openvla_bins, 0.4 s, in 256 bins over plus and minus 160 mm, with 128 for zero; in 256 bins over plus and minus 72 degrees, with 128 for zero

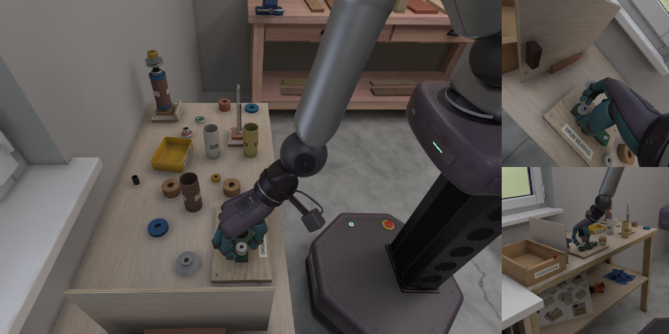R -17 162 568, 0 72 70, -95 22 -23, 32, tips 16 23 124, 24 70 125, 6 71 125, -10 41 61, -22 39 55. Base. Camera 572, 2 -71 -70

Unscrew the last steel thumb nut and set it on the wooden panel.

127 129 128 127 163 163 87 128 128 128 128 128 128 128 128 128 128 128 129 128 128 130 128 128 128
